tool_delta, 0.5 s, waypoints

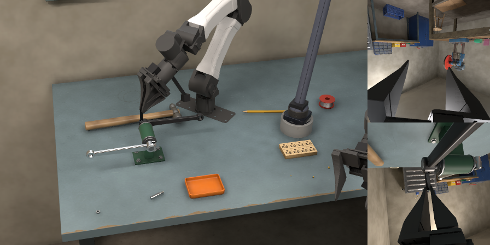R -120 997 1481, -68 56 -48, 61 5 -79, 8. L 410 1016 1103, -52 31 -80, 79 -19 -59, 75. Camera 1128, 0 58 82, 100 0 0

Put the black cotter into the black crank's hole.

R502502503500500500492 L500500500
